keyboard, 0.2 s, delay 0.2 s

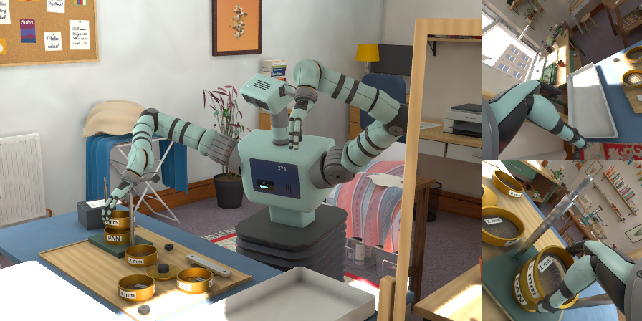R -391 628 1790, -5 100 -8, -61 -9 -79, 81, tips 12 -14 101, 19 95 101, 4 93 104. L 153 324 1536, 1 100 0, 28 0 96, 81, tips 13 10 103, 18 -89 104, 3 -90 105. Base. Camera 1557, 0 24 97, 100 -1 0

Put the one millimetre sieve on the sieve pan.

R> f4 w1 x1
